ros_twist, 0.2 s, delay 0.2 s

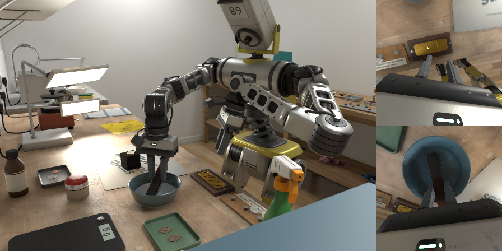R 531 68 940, 0 0 -100, 58 -82 0, 24. L 321 104 987, 24 -16 -96, -56 -83 0, 37. Base. Camera 944 734 1324, -59 -75 -29, -79 62 0

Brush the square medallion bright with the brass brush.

right_twist: {linear: {x: 0.004, y: 0.002, z: 0.080}, angular: {x: 0.00, y: 0.00, z: 0.00}}
right_gripper: {position: 0.000}
left_twist: {linear: {x: 0.000, y: 0.000, z: 0.000}, angular: {x: 0.00, y: 0.00, z: 0.00}}
left_gripper: {position: 0.037}
cmd_vel: {linear: {x: 0.000, y: 0.000}, angular: {z: 0.00}}
